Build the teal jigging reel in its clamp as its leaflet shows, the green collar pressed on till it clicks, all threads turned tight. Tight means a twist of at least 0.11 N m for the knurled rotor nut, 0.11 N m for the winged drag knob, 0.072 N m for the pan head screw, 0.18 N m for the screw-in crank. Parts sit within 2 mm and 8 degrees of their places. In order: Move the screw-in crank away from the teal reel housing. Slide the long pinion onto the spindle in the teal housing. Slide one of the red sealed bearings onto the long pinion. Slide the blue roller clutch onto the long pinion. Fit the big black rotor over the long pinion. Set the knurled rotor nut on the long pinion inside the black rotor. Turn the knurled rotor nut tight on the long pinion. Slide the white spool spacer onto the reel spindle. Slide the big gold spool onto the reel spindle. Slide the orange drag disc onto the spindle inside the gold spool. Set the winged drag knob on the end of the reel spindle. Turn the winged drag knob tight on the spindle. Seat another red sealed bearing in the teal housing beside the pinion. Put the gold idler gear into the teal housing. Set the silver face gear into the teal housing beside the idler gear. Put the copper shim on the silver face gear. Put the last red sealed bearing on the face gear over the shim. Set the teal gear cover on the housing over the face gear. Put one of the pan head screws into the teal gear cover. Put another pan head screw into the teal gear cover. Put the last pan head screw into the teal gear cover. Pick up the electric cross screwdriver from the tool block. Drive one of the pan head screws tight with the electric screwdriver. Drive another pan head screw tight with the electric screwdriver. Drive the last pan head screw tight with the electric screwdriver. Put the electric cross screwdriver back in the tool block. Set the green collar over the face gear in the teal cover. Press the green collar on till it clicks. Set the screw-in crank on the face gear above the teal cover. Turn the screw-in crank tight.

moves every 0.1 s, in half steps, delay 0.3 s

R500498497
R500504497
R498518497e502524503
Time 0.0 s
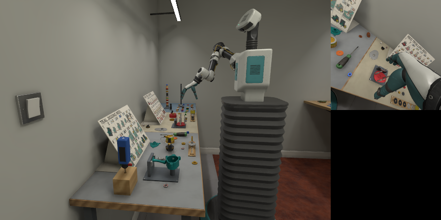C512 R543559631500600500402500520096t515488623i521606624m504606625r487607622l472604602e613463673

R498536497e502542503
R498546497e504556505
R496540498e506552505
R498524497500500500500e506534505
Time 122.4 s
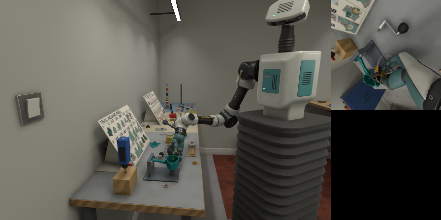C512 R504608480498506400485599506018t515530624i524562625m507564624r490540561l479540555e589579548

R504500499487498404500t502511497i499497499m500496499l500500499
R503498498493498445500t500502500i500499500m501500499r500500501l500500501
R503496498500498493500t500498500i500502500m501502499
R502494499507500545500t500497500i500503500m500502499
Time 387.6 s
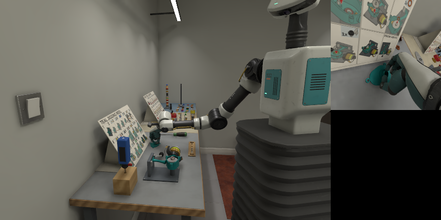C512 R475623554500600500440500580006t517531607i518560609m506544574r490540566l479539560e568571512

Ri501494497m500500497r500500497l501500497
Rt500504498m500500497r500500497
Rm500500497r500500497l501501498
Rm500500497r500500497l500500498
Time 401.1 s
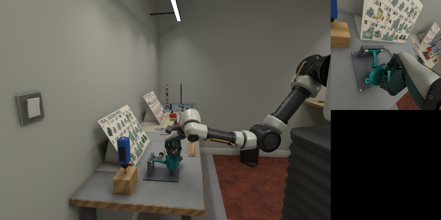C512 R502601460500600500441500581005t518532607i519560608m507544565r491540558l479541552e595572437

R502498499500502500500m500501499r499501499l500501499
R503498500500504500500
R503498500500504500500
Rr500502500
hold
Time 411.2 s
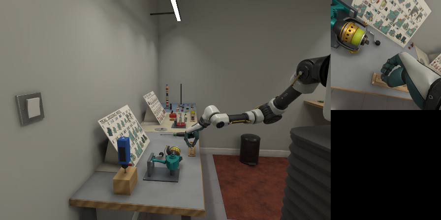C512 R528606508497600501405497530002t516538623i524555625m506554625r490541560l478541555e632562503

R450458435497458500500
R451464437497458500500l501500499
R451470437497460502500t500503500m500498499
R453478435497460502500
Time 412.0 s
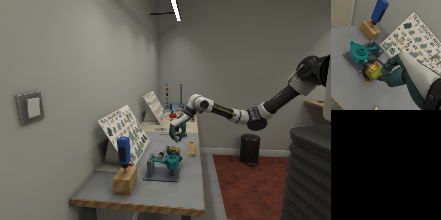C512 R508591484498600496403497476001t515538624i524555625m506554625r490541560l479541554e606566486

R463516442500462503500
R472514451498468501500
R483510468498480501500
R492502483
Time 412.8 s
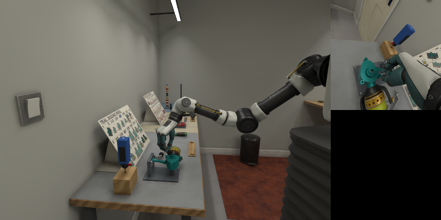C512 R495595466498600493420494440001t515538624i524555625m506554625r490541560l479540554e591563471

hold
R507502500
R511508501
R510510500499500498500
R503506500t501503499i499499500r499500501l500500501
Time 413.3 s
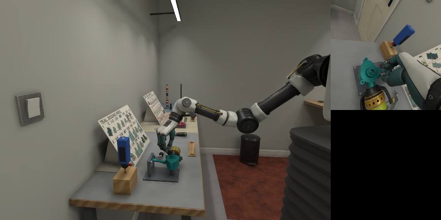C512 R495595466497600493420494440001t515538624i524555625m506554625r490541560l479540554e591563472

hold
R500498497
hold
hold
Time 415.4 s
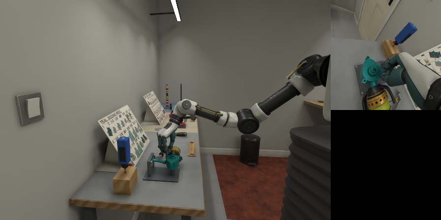C512 R496598466498600492420494440001t515539624i524555626m506554624r490542560l478541554e592564472

Rt500501500r500499502l501499502
Rr500499502
Rt501504499i499498500m500498500r500500501
hold
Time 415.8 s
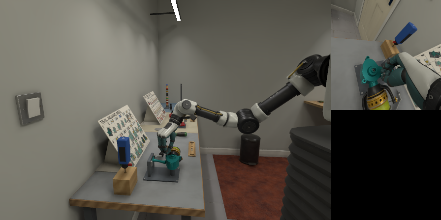C512 R496598466498600492420494440002t515538624i524555625m506554625r490541561l479540556e592563472

Rt500503499r500500499l500500499
Rt500501499i500499499m500499499
Rr500500501l500500501
R502496499t500501500
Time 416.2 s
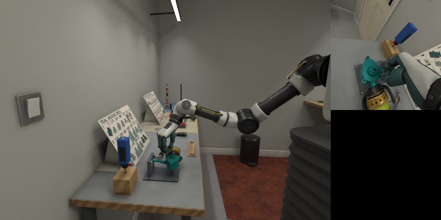C512 R496598466498600492420494440001t515539624i524555626m507553625r490541562l479539556e592563471

R500498497t500503500i500498500
R499500498t500505499l501500500
R500500497t500504499r500500499l501500499
R502500499m500498500
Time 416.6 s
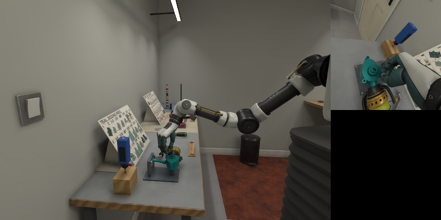C512 R496598466498600492420494440002t515538624i524555625m507553625r490541563l478539557e592563471

R503502498t500502499i499498499m500499500
Rt500501500
R503500498r500500501
Ri500499500l500500501
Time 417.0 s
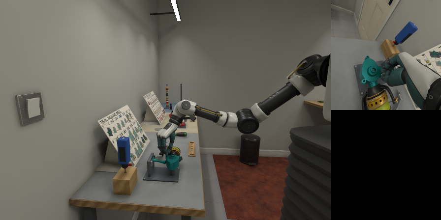C512 R495599466498600492420494440001t515538624i524555626m507554625r490541562l479539556e591563471

hold
R502496499r500500501l500500501
hold
Rt500501500i500499500
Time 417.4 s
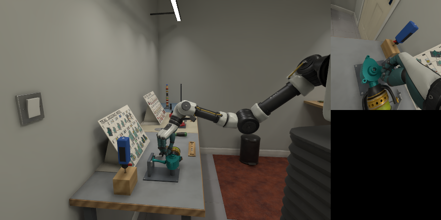C512 R496599466498600492420494440002t515538625i524555626m507553625r490541563l479539557e592564471

Rt500499500i500501500r500500499
Rt500498500i500502500m500502500
Rt500496500i500505500m500505500
Rt500495500i500506500m500508500r500500501
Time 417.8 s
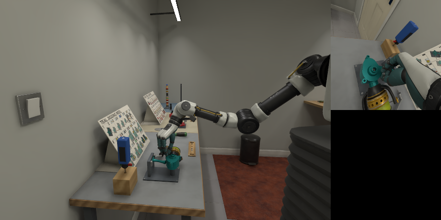C512 R495599466498600492420494440002t515537625i524555626m507553625r490541563l479539557e592563471

Rt500497500r500500502l500500501
Rl500500502
Rr500500502
R503492498
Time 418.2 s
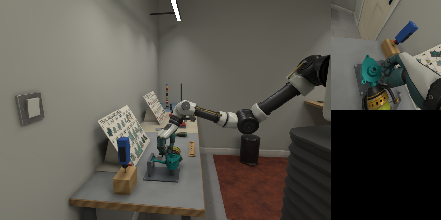C512 R495599466498600492420494440014t515532625i524561626m507561625r490541564l479539558e592563471

R503484498
R503474500
R502466506
R501464512i499499499
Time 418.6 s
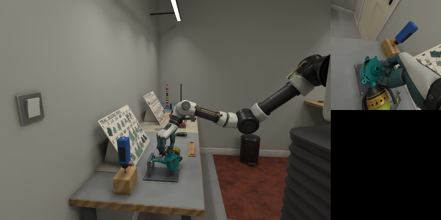C512 R496598466498600492420494440015t515532625i524562626m507562625r490541565l478539559e592563471

R503466513
R503472508
hold
hold
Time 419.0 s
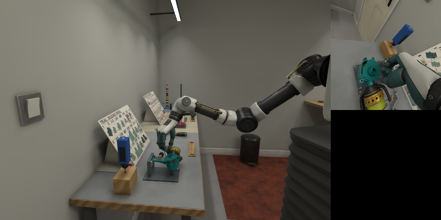C512 R495592468498600493420494440014t515532625i523561625m507562625r490541565l478539559e591562473

hold
Ri501501501
Rt500496501i501507502m499497498
R502496499t499482502i498521503m498486486
Rt500467501i495533501m499480467
Rt500463498i492534497m501489460
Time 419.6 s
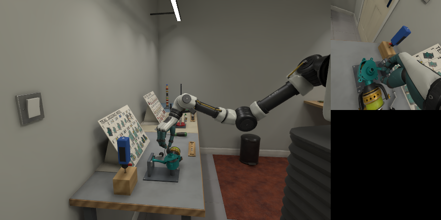C512 R496591468498600492420494440015t515532625i524562626m507561625r490541565l478539559e591561474

Rt501474496i494522495m501498469
Ri496510497m501501484
Rm500500493
hold
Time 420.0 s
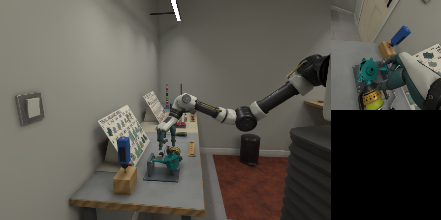C512 R496591468498600492420494440061t515496625i518600626m506543585r490541565l478539559e591561474

R503496498502502499500t500505501i500495501
R505500494502514496500t500511501i500484499
R507502487501526494500t500514500i500484497
R509504483501534492500t500512497i500487490
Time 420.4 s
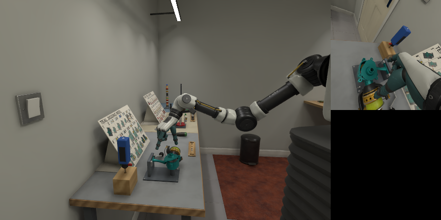C512 R496591468498600492420494440071t515488623i515605624m506544574r490541565l478539559e591561474

R511502481501536492500t500510491i501487484
R509504483503536490500t500512483i501489487
R509504483503536490500t500509486i501490493
R509504483501536492500t500511491i500496499
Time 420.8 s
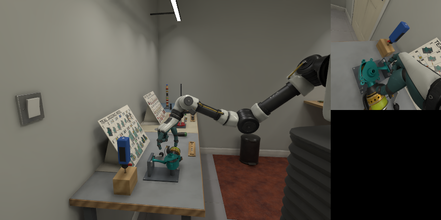C512 R497592466501600493411498455043t516505622i515584617m506544574r490541565l478539559e593565470

R511504484502534493500t501510497i501495500
R511504484503534490500t500505498i501494498m500500499l501500499
R511502484503532490500t501500500i500498500m501500500l501500500
R506500488501522494500t501500501m500500501
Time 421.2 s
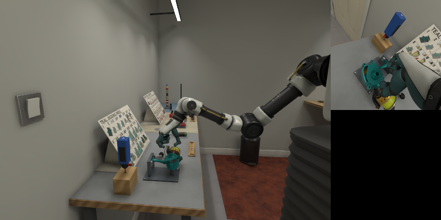C512 R498593463506600493403504478024t516519607i517572608m506544574r490541565l478539559e594569463

Rt501501500m500500501l500500501
Rt500506498i501493498m500500499r500500499l500500499
Rt500502500i500500501m500500499r500500501l500500501
Ri500502501
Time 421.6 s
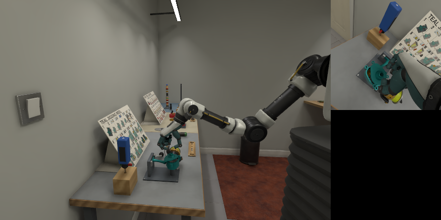C512 R500595461510599493401509496019t517522607i517569607m506544575r490541566l479539559e594570459

R503502498m500500501l500500501
R503514498t500499500
R505522496
R503522498
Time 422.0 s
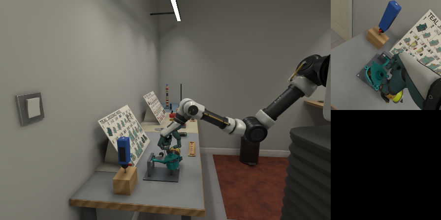C512 R500595461510599493401509496016t517525606i517569608m506544574r490541566l479539560e594570459

R503516498
R503514498
R503508498
hold
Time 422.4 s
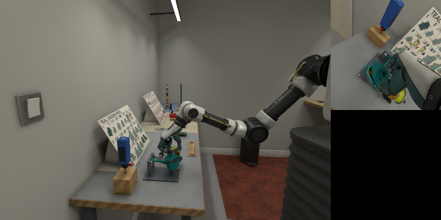C512 R500599461510599493401509496017t517525606i517570608m506544575r490541566l479539560e596571458

hold
Rt500505500i500495499
hold
Ri500495500
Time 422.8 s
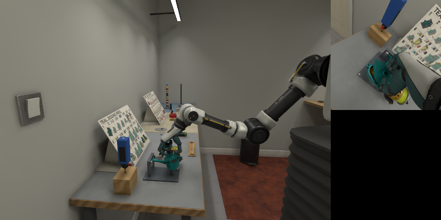C512 R500601461510599493401509496017t517525606i517570608m506544575r490541566l479539560e596571458

Ri500495500
Rt500501500i500495500
Rt500502500i500495500
Rt500503500i500495500
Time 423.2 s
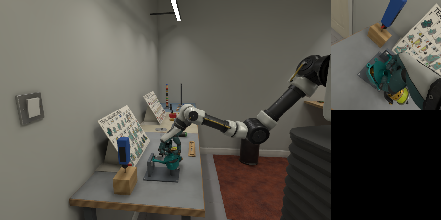C512 R500601461510599493401509496009t517530606i518564608m506544575r490541566l479539560e596571458

Rt500501500i500499500
Rt501501499i501498498m500500499r500500499l500500499
Rt501504498i501496497m500500497r500500497l500500497
Rt501505497i501494497l501500497
Rm500500497r500500497
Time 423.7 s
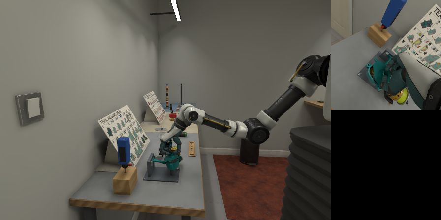C512 R500601461510599493401509496006t517531607i518560608m506544574r490541566l479539560e596571458

Rt500505498i501493497m500500497r500500497l501501497
Rm500500497
Rm500500497r500500497l500500498
Rm500500497r500500497l500500498
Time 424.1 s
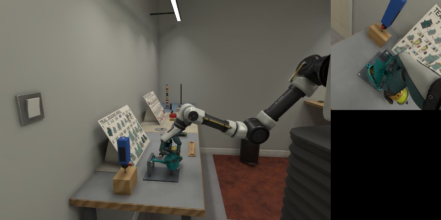C512 R500601461510599493401509496005t518532606i518560608m506544571r490541563l479539557e596571458

R503496498
R503492498m500500497r500501497l500501498
R503492498500494500500
R503490498501484504500
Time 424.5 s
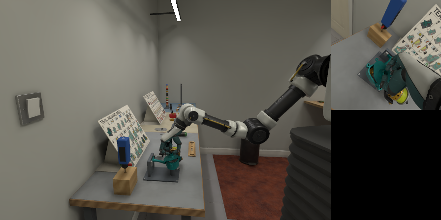C512 R500601461510599493401509496005t518532606i518560608m507544567r490541559l479540554e596571458

R505492496503474508500m500501498r499501499l500501499
R506494495505470509500
R506496495503468508500
R506494495502466509500
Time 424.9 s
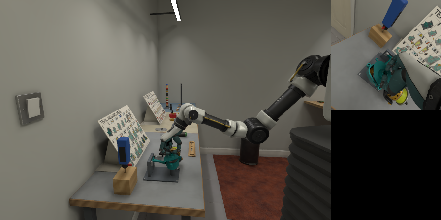C512 R500600461509599494401508489005t518532607i518560608m507544564r490541557l479541552e597571460

R505494494503466510500
R506496495503466510500
R506496495503474508500
hold
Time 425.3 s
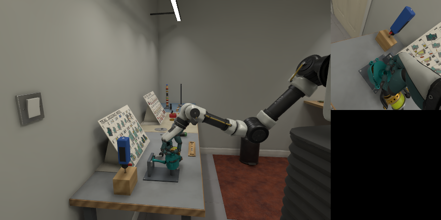C512 R501600460504600497405503468005t518532607i518560608m507545563r490542556l478542551e598571463

hold
hold
R500496500497488490500
R496498501495478481500
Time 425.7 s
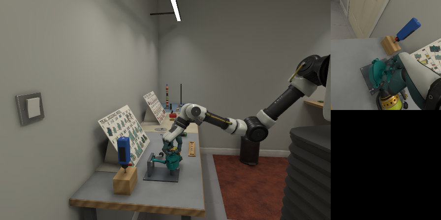C512 R502600460500600500411500454005t518532607i518560608m507545563r490542556l478542551e599571465

R496500501497482482500
R499504498498492491500
R503504498
R506504498
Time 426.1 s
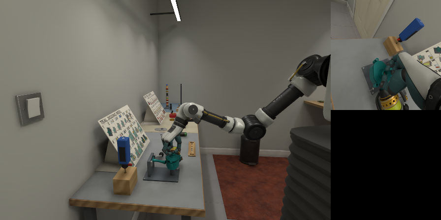C512 R501600460508600498416505446005t518532607i518560608m507545563r490542556l478542551e592567465

hold
R503504498
hold
hold
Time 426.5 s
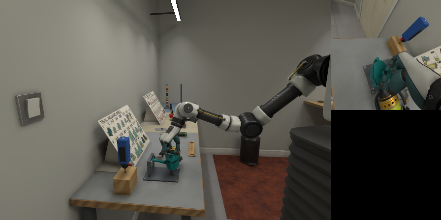C512 R501601460510600498417507445005t518532607i518560608m507545563r490542556l478542551e592567465

Rt499505497r500501499
hold
hold
R503498500
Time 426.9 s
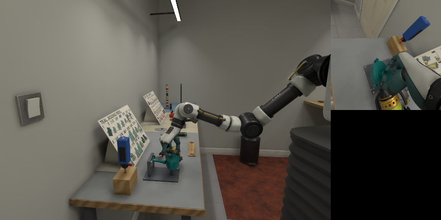C512 R501601460510599498417507445005t518532607i518560608m507545563r490542556l478542551e592567465

hold
hold
Rt500503499i501496499
Rt501500500i500499500
Rt500498500i500502500
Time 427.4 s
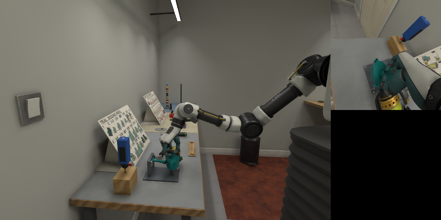C512 R501601460510599498417507445005t518532607i518560608m507545563r490543556l478542551e592567465

Rt500495500i500505500
Rt499493501i499507499m500499503r500499502l500499501
Rt499497500i499505500m500499506r500497503l500500503
Rm500500506r500498506l501498505
Rm500500506r500499504l500499503
R503490498m500500505l501498503
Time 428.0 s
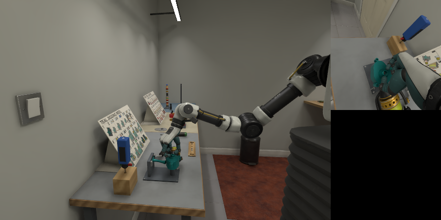C512 R501602460510599498417507445014t517526607i517566608m507544566r490541558l478541552e592567465

R503480498m500500504r500500502l501499503
R502466499
R502454499r500500502l500500502
R502450499r500500502
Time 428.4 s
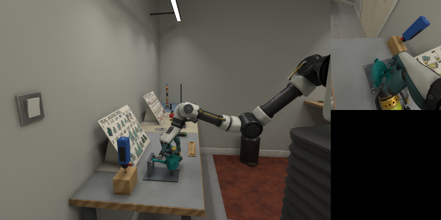C512 R501601460510599498417507445014t517527607i517567608m507544573r490540562l479539557e592567465

R503454498r500500502l500500501
R502466499r500500502
hold
hold
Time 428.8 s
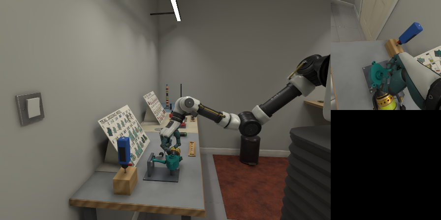C512 R501592460510599498417507445014t517527607i517567608m507544574r490540565l479539559e591565466

hold
R503496498
hold
Rt501498504i499504506
Rt501488513i498516514
Rt501475517i498529515
Rt499468511i499531508
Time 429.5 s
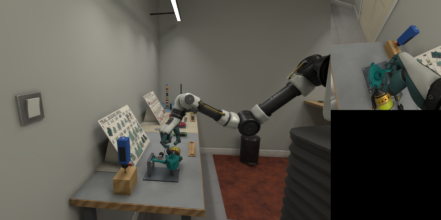C512 R501590460510599498417507445014t517527607i517567608m507544574r490540566l479539559e590564466

Rt499474503
Rt498487499i501508499
Rt498495499
hold
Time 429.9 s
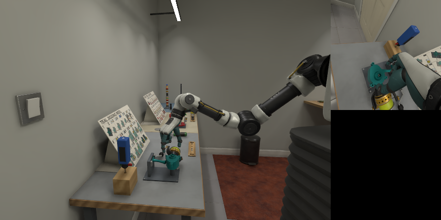C512 R501590460510599498417507445061t517497625i515602625m507544574r490540566l479539559e590564466

R502498496501502502500t499506501i500495501
R501502489502516503500t500513501i500483501
R501506479502530503500t500514501i500484501
R502508470502540506500i500487500
